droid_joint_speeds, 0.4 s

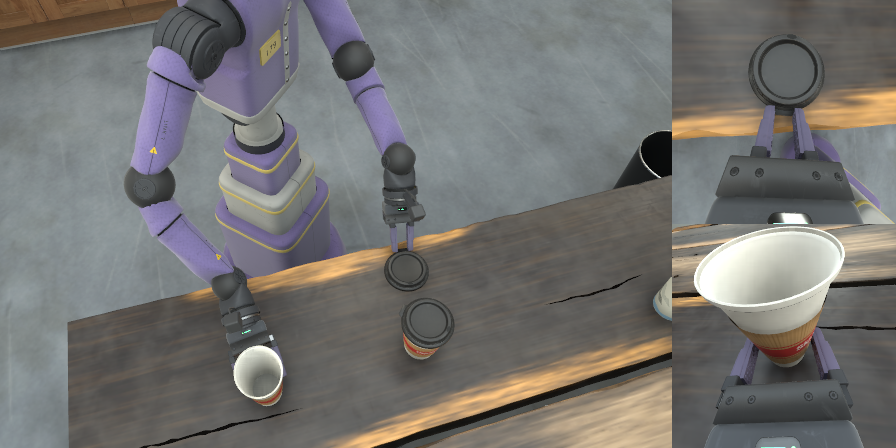R joints -2 52 -23 67 -61 -35 -45, 344 -492 823, 76 -59 -28, -61 -79 0, 59. L joints 43 -10 -48 40 39 -38 155, 435 -119 795, 38 -53 -76, -81 -58 0, 21. Torso joints 397. Camera 590 -650 1746, -27 45 -85, 87 49 -1

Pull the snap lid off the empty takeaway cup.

[0.12, -0.09, -0.04, -0.25, -0.16, 0.05, 0.15, 0.17, 0.00, 0.00, 0.00, 0.00, 0.00, 0.00, 0.00, 1.00, 0.000]
